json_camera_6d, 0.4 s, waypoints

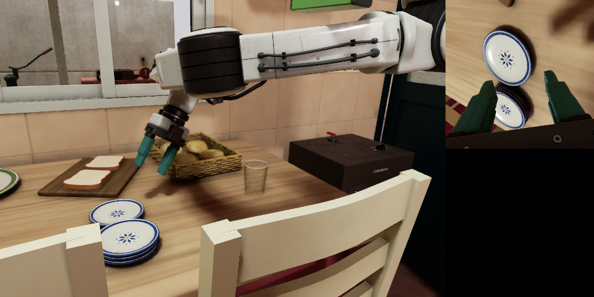R -179 42 761, -42 91 -6, 65 34 68, 60. Camera 386, 2 -95 -31
{"arm": {"position": [-0.179, 0.042, 0.761], "rotation": [-0.634, -0.242, 0.734, 0.652, 0.344, 0.676], "gripper": 0.060}}

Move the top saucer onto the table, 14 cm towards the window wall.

{"arm": {"position": [-0.179, 0.038, 0.761], "rotation": [-0.636, -0.241, 0.733, 0.653, 0.340, 0.677], "gripper": 0.060}}
